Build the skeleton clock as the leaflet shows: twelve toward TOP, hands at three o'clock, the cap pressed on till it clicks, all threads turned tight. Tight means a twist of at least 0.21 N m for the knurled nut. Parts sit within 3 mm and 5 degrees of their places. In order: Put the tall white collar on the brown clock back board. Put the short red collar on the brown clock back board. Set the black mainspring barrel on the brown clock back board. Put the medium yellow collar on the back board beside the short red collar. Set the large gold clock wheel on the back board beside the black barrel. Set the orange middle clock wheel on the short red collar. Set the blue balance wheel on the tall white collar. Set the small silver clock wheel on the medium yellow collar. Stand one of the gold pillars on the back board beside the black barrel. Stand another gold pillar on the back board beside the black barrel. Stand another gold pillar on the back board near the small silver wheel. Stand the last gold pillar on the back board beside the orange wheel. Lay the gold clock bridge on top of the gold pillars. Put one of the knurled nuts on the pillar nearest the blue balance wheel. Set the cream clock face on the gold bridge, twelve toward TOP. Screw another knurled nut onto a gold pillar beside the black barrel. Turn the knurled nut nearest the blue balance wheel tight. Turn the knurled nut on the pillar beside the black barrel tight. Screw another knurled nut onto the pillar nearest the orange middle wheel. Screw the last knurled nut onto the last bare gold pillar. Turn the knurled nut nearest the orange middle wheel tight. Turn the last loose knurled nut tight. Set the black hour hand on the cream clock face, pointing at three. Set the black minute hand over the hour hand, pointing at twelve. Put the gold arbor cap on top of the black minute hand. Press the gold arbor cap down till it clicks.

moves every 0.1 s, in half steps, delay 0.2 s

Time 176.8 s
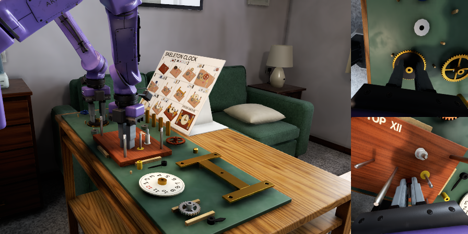C517 R466586456500600500588500453013e466471398 L427588522500600500585500553028e376468524

hold
L500502500500500500500
R500500500 L500500500
R500484500 L501482497
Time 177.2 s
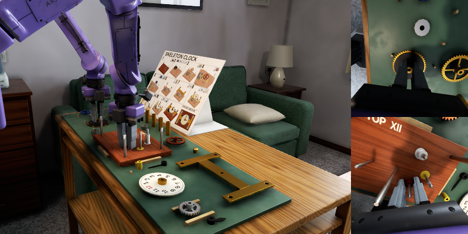C517 R466586456500600500588500453022e466471398 L427588522500600500584500554015e376468524

R500462500 L505460492
R501434497500502500500 L522442470
R503416489500506500500 L538432444
R511420472500518500500 L556434419
R520438452500528500500 L567438403
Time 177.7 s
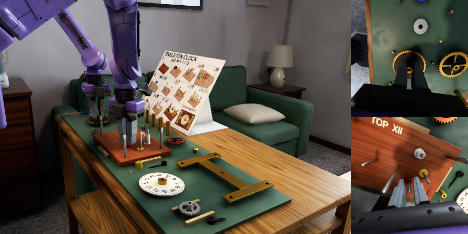C517 R466581456500600500588500453022e466468396 L428583521500600500584500554015e374466523

R529458440500536500500e488460435 L573440394
R531472432500540500500e488464435 L577442392
R532484429500542500500e490470438 L577442392
R532496429500544500500e493478443 L574442391
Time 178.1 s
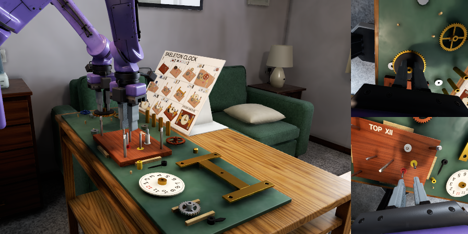C517 R469569448500600500580500440022e464460383 L440571505500600501584500554015e381459512

R530520435500540500500e499490461 L576444390
R527548441498536501500e506504480 L573454394
R521572454498528501500e514516503 L559494417
R517584466498520501500e519524519 L538538444
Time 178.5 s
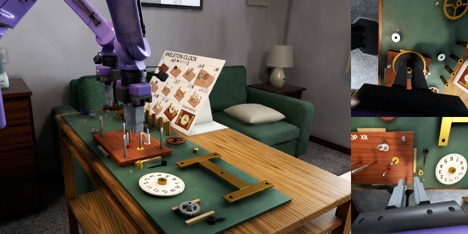C517 R474568437500600500564500423022e464458376 L452562487500600501584500554015e388457502

R511576479500514500500 L520564471
R504562488 L508562490
R501538494 L502542499
hold
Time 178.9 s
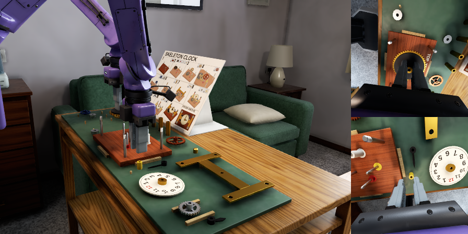C517 R477581432500600500554500416022e467463380 L459566478499600500584500554015e396462497

hold
hold
hold
R500504500500500500497 L500504500
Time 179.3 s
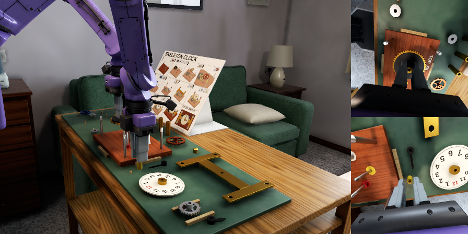C517 R477584431500600500553500415022e468464381 L459570478500600500584500554015e397463497

R500506500 L500504500
R500512500 L500508500
R500514500 L500508500
R500516500 L500510500
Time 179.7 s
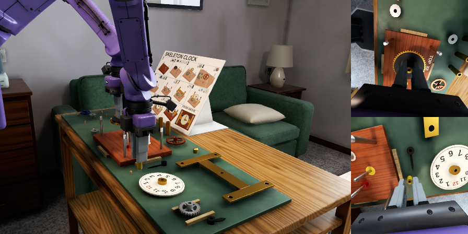C517 R477585431500600500553500415019e468464381 L459570478500600500584500554015e397463497

R500514500 L500510500
R500514500 L500510500
R500514500500502500500 L500508500
R500514500 L500508500500502500500
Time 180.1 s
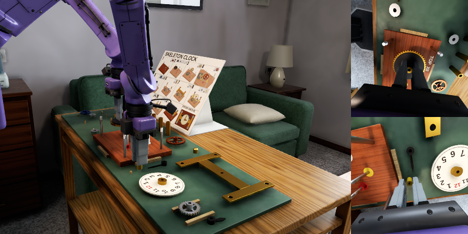C517 R477586431500600500553500415019e468465382 L459572478500600500584500554015e398464497

L498512501
L498514501
L500516500
L500516500
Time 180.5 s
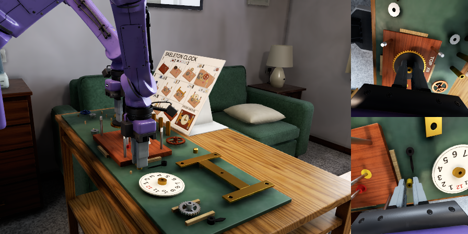C517 R477588431500600500553500415019e469466383 L459573478500600500585500553015e398464497

L500516500
L500516500
L500516500
L500516500
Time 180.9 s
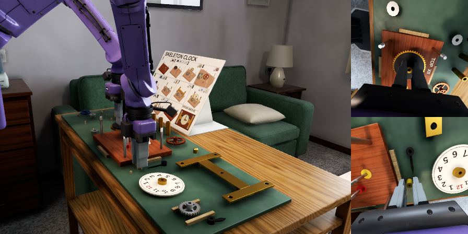C517 R477588431500600500553500415019e469466383 L459576478500600500585500553015e400466497

L500516500
L500516500
L500516500
L498516501
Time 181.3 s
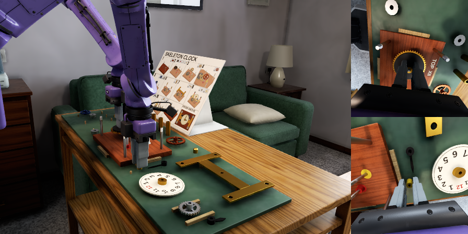C517 R477588431500600500553500415019e469466383 L459578478500600500585500553015e401467497

L497516499
L499516498
L500516500
L500516500
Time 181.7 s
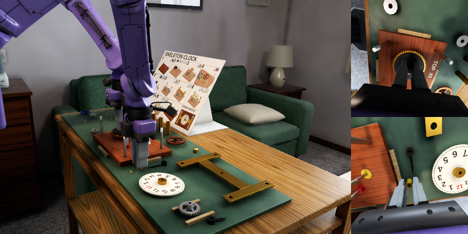C517 R477588431500600500553500415019e469466383 L459581478500600500585500553015e402468496

L500516500
L499514498
L500510500
hold
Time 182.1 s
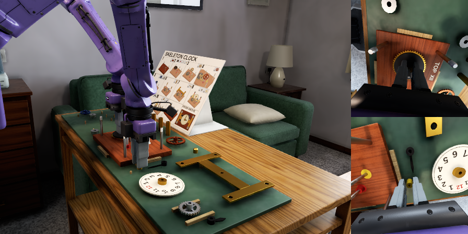C517 R477588431500600500553500415019e469466383 L459583478500600500585500553015e403470496

hold
hold
R500502500500500500481 L500504500500500500511
hold
hold
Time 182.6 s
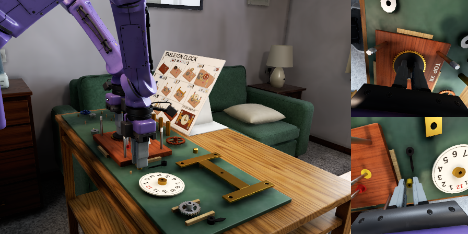C517 R477588431500600500553500415015e469466383 L459584478500600500585500553016e403470496

hold
R498494501 L498490501e489490509
R499476506500502500500 L498470501e481480511
R497458518500510500500 L497446514
R496442535500524500500 L493426535
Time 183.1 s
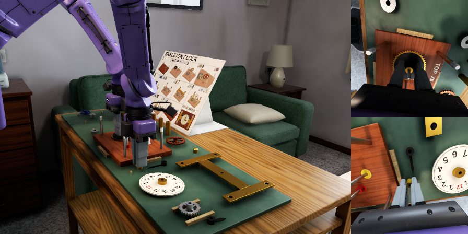C517 R477588431500600500553500415012e469465383 L459583478500600500585500553026e403469497

R495436557500538500500 L489426566
R495432576500548500500 L484440597
R494440586500554500500 L480468620
R492448587500556500500 L477500631
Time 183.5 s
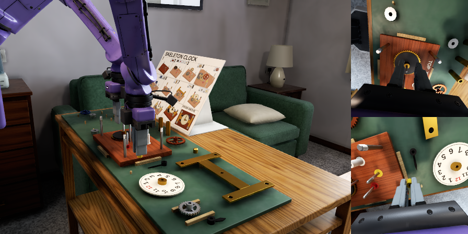C517 R477578437500600500540500408012e465461383 L458572484500600500585500553026e395463503

R493466577500550500500 L478524636
R494484560500538500500e478498541 L478540633
R497500537500524500500 L478544633
R498504520 L478548633
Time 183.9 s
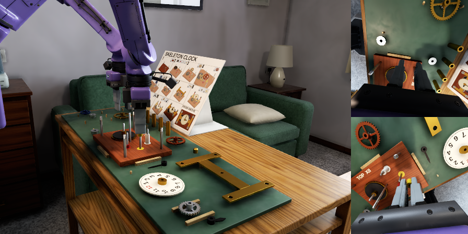C517 R476570451500600500511500401012e461460390 L454571506500600500585500553026e388466513

L478546628e472546557
L479542619
L482536600
L485528579
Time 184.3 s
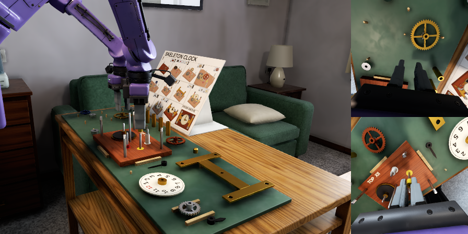C517 R475570454500600500504500400012e460461393 L451578527500600500585501553026e384474523

L490520553
L496510528
hold
hold
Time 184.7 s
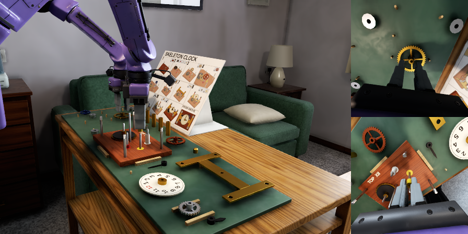C517 R475570454500600500504500400012e460461393 L448582540500600500585500553026e382479527

L500502500
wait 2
R500506500 L500506500500498500500
R500508500 L501512497
R500510500 L501514497
